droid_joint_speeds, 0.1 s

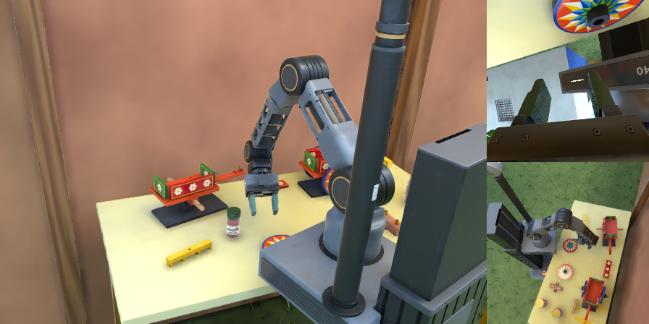R joints 6 43 111 19 77 12, 349 31 874, -69 39 -61, -51 -86 3, 53. Torso joints 507. Base. Camera -498 811 1585, 70 -57 -44, -62 -79 4

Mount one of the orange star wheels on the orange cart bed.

[-0.10, 0.31, 0.27, -0.66, -0.38, -0.47, 0.44, 0.000, 0.000, 0.000, 0.00]
